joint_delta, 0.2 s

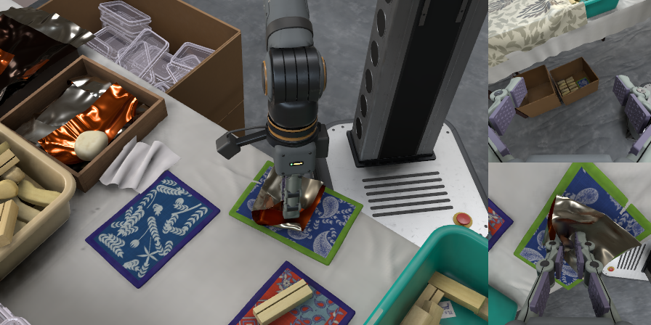R joints -14 27 86 28 -64 88, 368 -376 764, 15 0 -99, -99 1 -15, 13. L joints 2 37 62 107 -74 68, 478 322 909, 40 -80 -44, -91 -39 -12, 106. Torso joints 850. Camera 801 -468 1443, -61 4 -79, 10 99 -3

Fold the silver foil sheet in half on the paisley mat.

R553484455489428481501 L500500501500500501500
